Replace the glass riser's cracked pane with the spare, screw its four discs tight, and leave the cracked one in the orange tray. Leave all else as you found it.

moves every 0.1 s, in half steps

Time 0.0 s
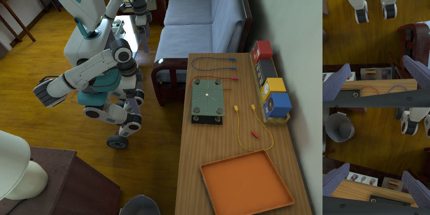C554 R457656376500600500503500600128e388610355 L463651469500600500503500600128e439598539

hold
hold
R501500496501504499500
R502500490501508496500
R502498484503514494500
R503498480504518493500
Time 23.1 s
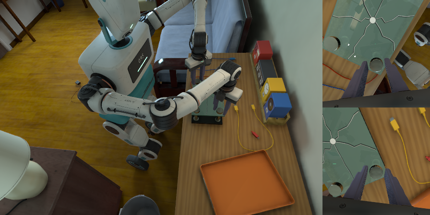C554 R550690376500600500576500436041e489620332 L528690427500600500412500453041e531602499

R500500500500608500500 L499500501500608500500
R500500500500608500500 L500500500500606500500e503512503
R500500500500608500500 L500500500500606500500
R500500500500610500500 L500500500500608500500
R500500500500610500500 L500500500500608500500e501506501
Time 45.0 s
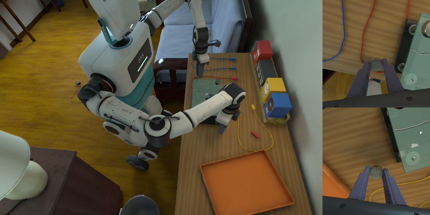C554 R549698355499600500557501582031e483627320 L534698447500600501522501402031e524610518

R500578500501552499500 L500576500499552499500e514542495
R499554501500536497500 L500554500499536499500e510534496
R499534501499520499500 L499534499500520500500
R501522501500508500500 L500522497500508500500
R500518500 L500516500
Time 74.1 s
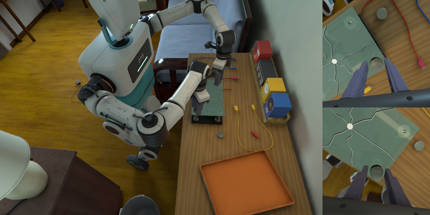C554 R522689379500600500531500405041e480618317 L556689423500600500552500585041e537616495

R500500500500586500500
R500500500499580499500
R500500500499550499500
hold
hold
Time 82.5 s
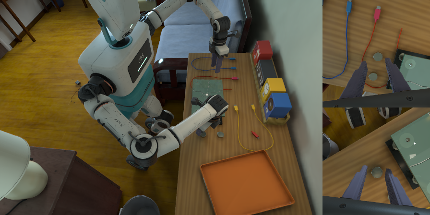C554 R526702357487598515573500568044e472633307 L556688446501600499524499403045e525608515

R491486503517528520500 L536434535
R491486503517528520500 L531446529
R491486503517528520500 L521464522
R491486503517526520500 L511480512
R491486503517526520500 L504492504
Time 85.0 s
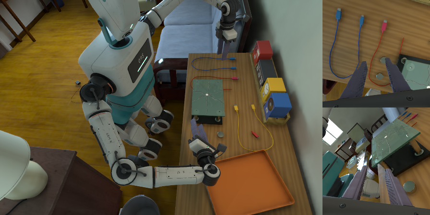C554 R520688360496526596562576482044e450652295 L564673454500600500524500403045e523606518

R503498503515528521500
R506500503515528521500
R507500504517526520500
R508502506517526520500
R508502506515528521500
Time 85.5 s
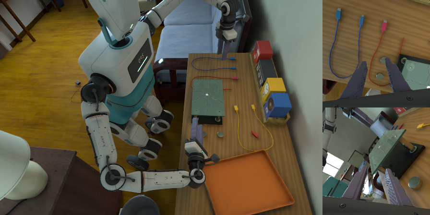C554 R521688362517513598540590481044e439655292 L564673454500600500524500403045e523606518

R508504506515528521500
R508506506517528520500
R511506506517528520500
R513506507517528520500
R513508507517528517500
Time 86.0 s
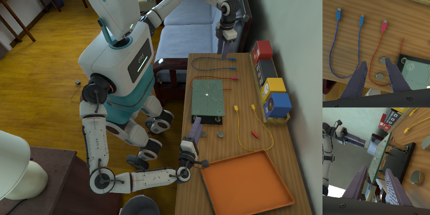C554 R524689363540504591517598488044e428658291 L564673454500600500524500403045e523606518

R513510507517528517500
R513510507515526519500
R510508507512522516500
R506506506510516510500
R503504503506508506500
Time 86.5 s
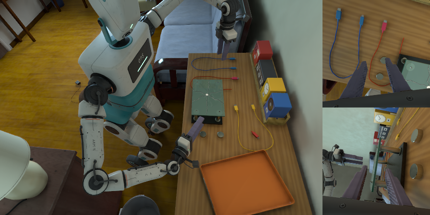C554 R527692365559500581501600499044e421661291 L564673454500600500524500403045e523606518

hold
hold
R510498513500500500500
R521498527
R528500537
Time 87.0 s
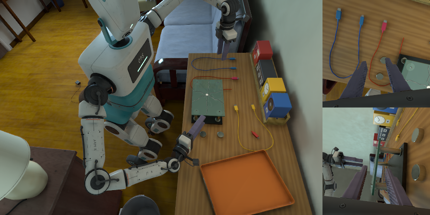C554 R529692367560500580500600500044e423662292 L564672454500600500524500403045e523606518

R530500540500502500500
R532500542e534514512
R530498540
R526500533
R518500524
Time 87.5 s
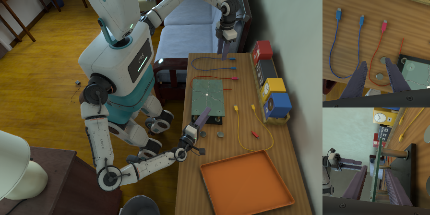C554 R537692379561500580500600500044e432666296 L564673454500600500524500403045e523606518

R510500513
hold
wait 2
R500500500500500500460
R500500500500500500460
R500500500500500500460
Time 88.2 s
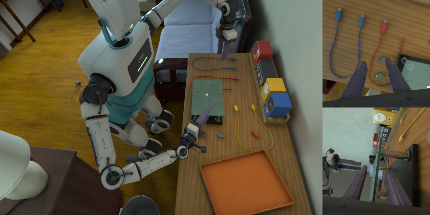C554 R539692380561500580500600500043e433667296 L564673454500600500524500403045e523606518

hold
R500500500500500500479
hold
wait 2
R500494500
R500486500
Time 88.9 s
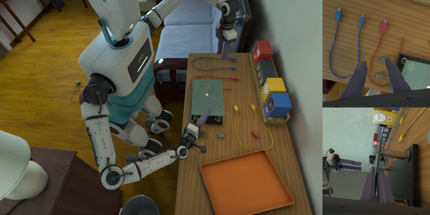C554 R539692380561500579500600500006e433667296 L564673454500600500524500403045e523606518

R500476500501500499500
R500470500504500499500 L500500500
R499464501
R499454501511498497500
R502452490510504499500
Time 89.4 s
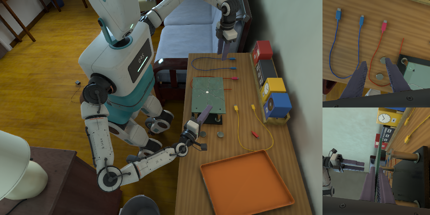C554 R539684380561501579500600498006e433663294 L564673454500600500524500403045e523606518

R508452468507514499500
R512458444503522500500
R514466425500526500500
R518472415497530500500
R518478415497532500500
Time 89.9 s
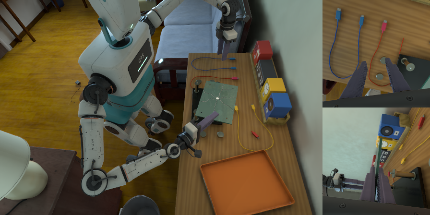C554 R543676361579508561496600493006e423657290 L564673454500600500524500403045e523606518

R517480417499534501500
R516482415499532501500
R517486414499532501500
R517486414499532501500
R514490414499532501500
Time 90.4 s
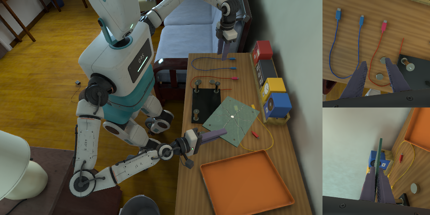C554 R547675338594516531487598488006e415655289 L564673454500600500524500403045e523606518

R514490414497530500500
R513494413499532501500
R510494412499534501500
R509494414499532501500
R504498415499532501500
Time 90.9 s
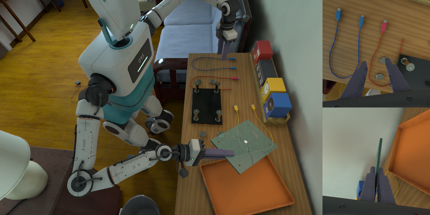C554 R549676313597525499475596488006e413656290 L564673454500600500524500403045e523606518

R501500412499532501500
R497506414499534501500
R497510419500530500500
R495518432500526500500
R495522452500518497500
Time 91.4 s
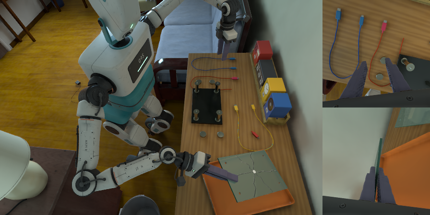C554 R548682292590532470465594494006e415659291 L564673454500600500524500403045e523606518

R498520480500508494500
R500512497
R499502501
hold
R501492501500500492500
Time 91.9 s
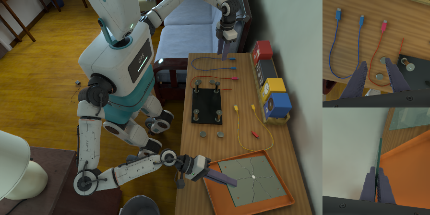C554 R548686290590532469465594495006e415661292 L564673454500600500524500403045e523606518

R501490501499500490500
R501492501499500490500
hold
hold
R506506503500500492500
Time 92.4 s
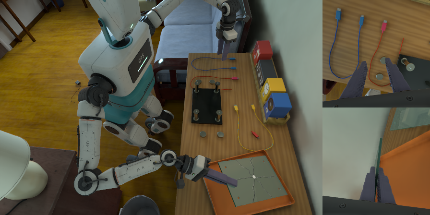C554 R548686291590530469467594494006e415662292 L564673454500600500524500403045e523606518

R508522506499500490500
R507526507
R506516503500500494500
R503508500
R501508501
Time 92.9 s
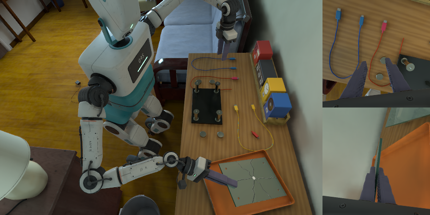C554 R550693291590528468468594493006e416667295 L564673454500600500524500403045e523606518

R499506501
R500502503500500492500
R501500501
hold
hold
R499492501
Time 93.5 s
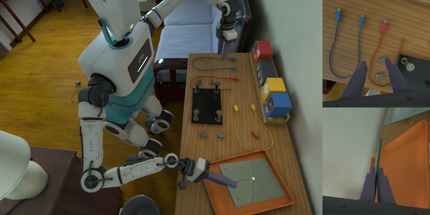C554 R550695291591528468469595493006e416669296 L564673454500600500524500403045e523606518

R500494500499500501540
R500496500499500501540
R500498500499500499540
R499502501500500497540
R499498501500500497536
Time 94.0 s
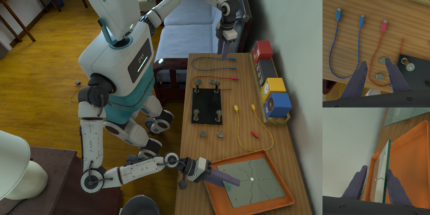C554 R550695291590529468467594493044e416669296 L564673454500600500524500403045e523606518

hold
hold
hold
hold
hold
R499500499499500501500
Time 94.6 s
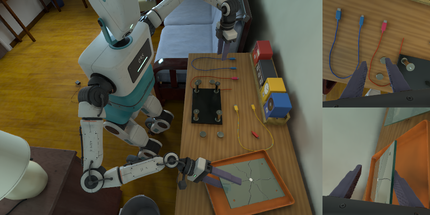C554 R550695291591528468468595493070e416669296 L564673454500600500524500403045e523606518

R499504499498500510500
R500508500495500521500
R503510500492500530500
R501516499492500535500
R499518499492500535500
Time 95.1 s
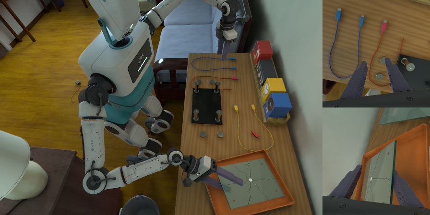C554 R550698291583544466450586489070e422663293 L564673454500600500524500403045e523606518

R497518500494500534500
R494514500495500530500
R493512501495500527500
R489514500495500524500
R487510498495500521500
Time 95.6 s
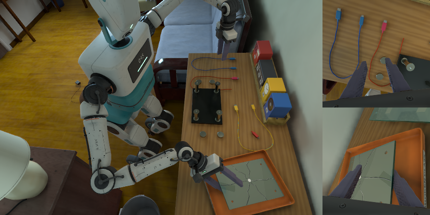C554 R549703291569563464429569485070e431660292 L564673454500600500524500403045e523606518

R483506497495500518500
R479502495497500514500
R476500495498500513500
R480496497498500513500
R487480498497500514500
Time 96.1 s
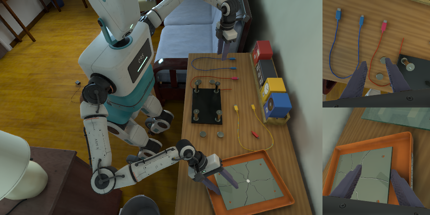C554 R544704290559571462420558483070e432658292 L564673454500600500524500403045e523606518

R493462498497500514500
R490442496498504510500
R479442490501508507500
R462464478506514494500
R447492471509518480500
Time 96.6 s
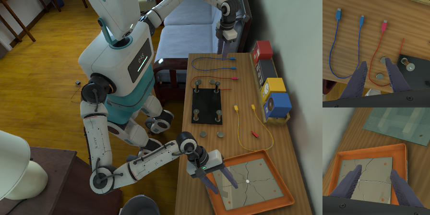C554 R539692287553574459416553488070e433653290 L564673454500600500524500403045e523606518

R441506465505520470500
R443506461499520467500
R447508459495520469500
R451508458491520470500
R454508458488518470500
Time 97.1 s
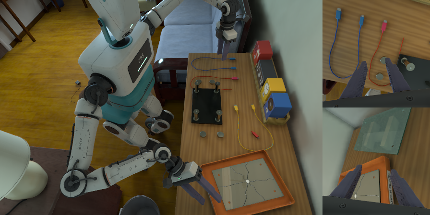C554 R525693278563559449432573501070e410649288 L564673454500600500524500403045e523606518

R455508457486516469500
R458508454488516467500
R463508453489514466500
R465508453492512466500
R468510453496510465500
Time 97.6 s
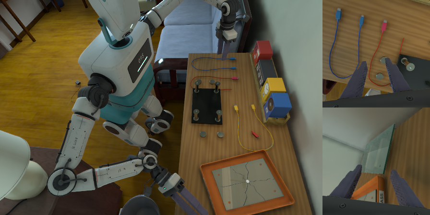C554 R514696266569532435458591500070e399647289 L564673454500600500524500403045e523606518

R473510451501510463500
R477510453502508465500
R482508464502504473500
R488506479502502482500
R493502490502502490500
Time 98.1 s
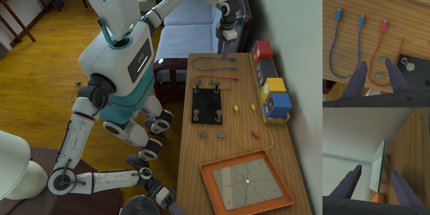C554 R507698254571512430486599502070e397649290 L564673454500600500524500403045e523606518

R499500496
hold
hold
R512500489
R524500476e517508497
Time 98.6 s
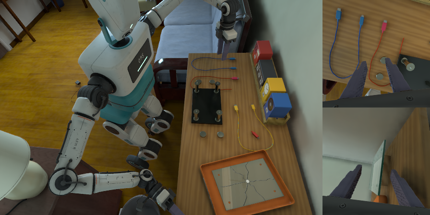C554 R507698252571510430488599503070e398650290 L564673454500600500524500403045e523606518

R533500471
R536500468
R536500465
R536500465
R530500471501500501500
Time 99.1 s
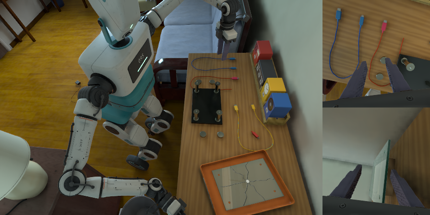C554 R518699243571510430488599503070e404655290 L564673454500600500524500403045e523606518

R522500479
R512500489
hold
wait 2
R500500500500500500460
R500500500500500500460
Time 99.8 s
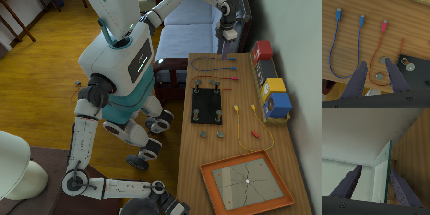C554 R520699241571511430488599503070e406657291 L564673454500600500524500403045e523606518

R500500500500500500460
hold
R500498500500500500460
R500494500499502499470
hold
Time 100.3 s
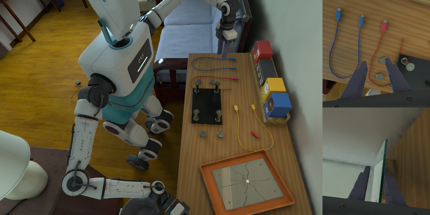C554 R520699241570511430488599503030e406657291 L564673454500600500524500403045e523606518

R500498500500500500500
hold
hold
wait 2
R500490500499500499500
R500474500497500494500
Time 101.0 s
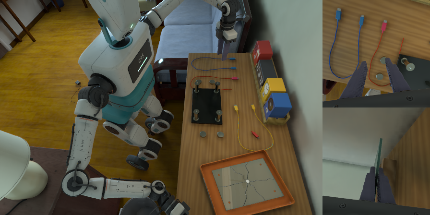C554 R520698241570511430488599503006e406657291 L564673454500600500524500403045e523606518

R500452500497500489500
R501430499493500479500
R508426517492494474500
R516448554495482483500
R524468582497472489500
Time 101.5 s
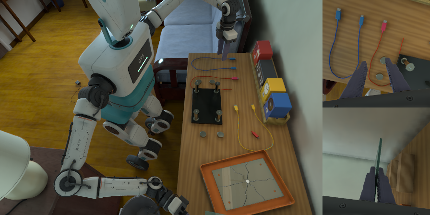C554 R522687246575504434496600501006e403652290 L564673454500600500524500403045e523606518

R528478595497466491500
R531482601497466491500
R531484604499466493500
R531482607500466492500
R531480607500466492500
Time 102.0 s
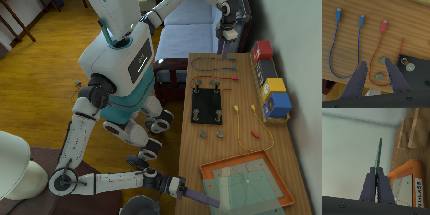C554 R530684273593503464497600500006e400649289 L564673454500600500524500403045e523606518

R532480608502468493500e511508500
R534480609502468493500
R533478612500466492500
R533480612503466492500
R531480609504468493500
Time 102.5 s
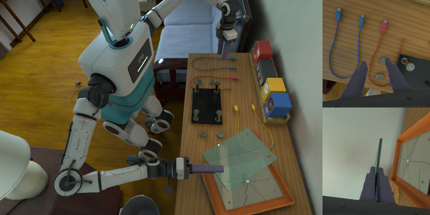C554 R539680306600503500497600499006e403651289 L564673454500600500524500403045e523606518

R526480611504468493500
R524480614503466492500e532534508
R524482614504466493500e537532506
R521484611506468494500e544526505
R517484609507468493500
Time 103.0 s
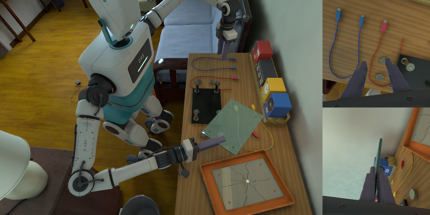C554 R545678333595503530497600498006e411657290 L564673454500600500524500403045e523606518

R508488609507466493500
R500492603506466494500
R493496596507466496500
R486498592509466494500
R480502589507466496500
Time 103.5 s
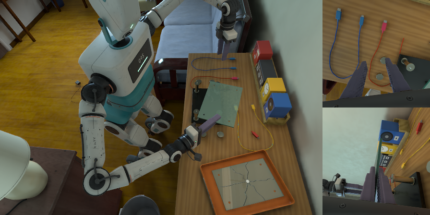C554 R544678363578502563499600498006e427651288 L564673454500600500524500403045e523606518

R476504587509466497500
R476510579509470497500
R479518565509476497500
R485522542507484499500
R491520520e522514512
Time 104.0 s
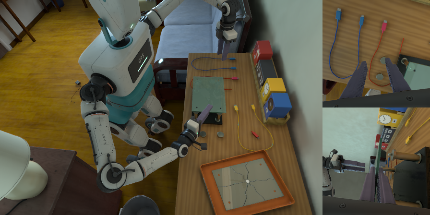C554 R539684380561502579499600498006e441648291 L564673454500600500524500403045e523606518

R499512504509498497500
hold
hold
hold
R497492500510500499500
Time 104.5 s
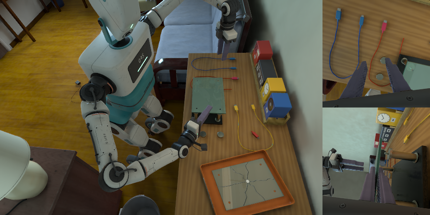C554 R539686380561502580500600498006e442649291 L564673454500600500524500403045e523606518

R497492500511500497500
R500494500511500497500
hold
hold
R499494501
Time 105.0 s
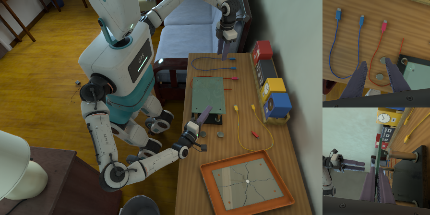C554 R539687380561500580500600500006e442650291 L564673454500600500524500403045e523606518

R499498501509502497500
R497504500
R497504500
R499504501
R499504501
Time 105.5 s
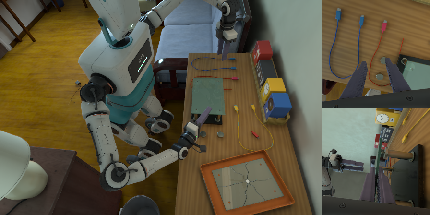C554 R538689380561499579500600501006e442651292 L564673454500600500524500403045e523606518

R499506501
R500504500
R499504501
R499502501507500499500
R499500501
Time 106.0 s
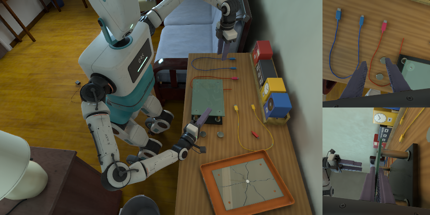C554 R538692380561499579500600501006e443653293 L564673454500600500524500403045e523606518

R500498500504500499500
hold
hold
R500496500507500499500
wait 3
R500500500500500500538
hold
hold
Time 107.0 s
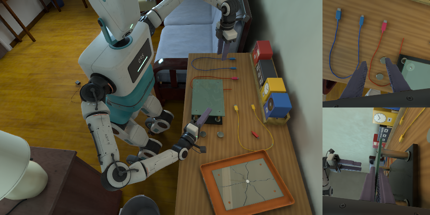C554 R538692380561500579500600500006e443652293 L564673454500600500524500403045e523606518

hold
hold
hold
hold
hold
R496500496 L497502497500498500500
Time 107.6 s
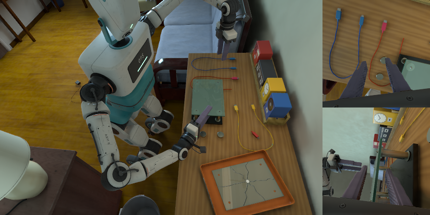C554 R538692380561499579500600501044e443653293 L564673454500600500524500403045e523606518

R485500481 L487512487500488500500
R471502464497500500500 L474526476500478500500
R458502446 L462544464500466500500
R453498437501502501500 L457560458500454500500
R468492447508510503500 L465578467500448500500
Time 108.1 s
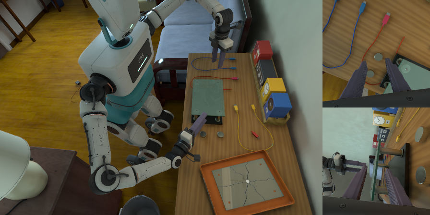C554 R531692371562500579500600500044e433648289 L558680448500600500543500410045e525607515

R488486464514518506500 L479590481500446500500
R507482479517524509500 L493592493499450501500e514520486
R517480486518528510500 L499584499499456501500
R520480489521530510500 L500560500500468500500
R519482488521530513500 L500538500500480500500
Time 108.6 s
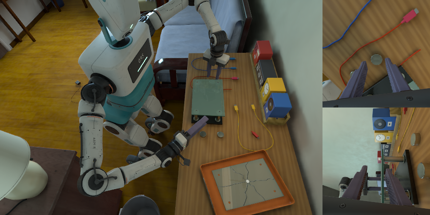C554 R531687363578495562493598517044e424651288 L553704444500600501580501439045e530612511

R516484485520530514500 L500516500
R514484483520530514500 L500504500499498499500
R516488482521528516500
R514490480521526519500 L500498500500500500500
R513494479521524522500
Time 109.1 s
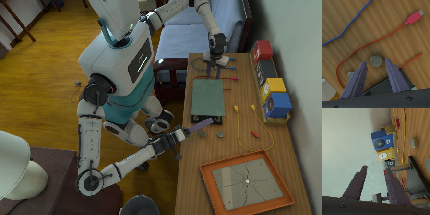C554 R536683359592498538486591538044e418657290 L553706444500600500582500443045e530613511

R510496479519524523500
R509498478519524523500
R507502479519522526500
R507506482519520529500
R506508486518518530500
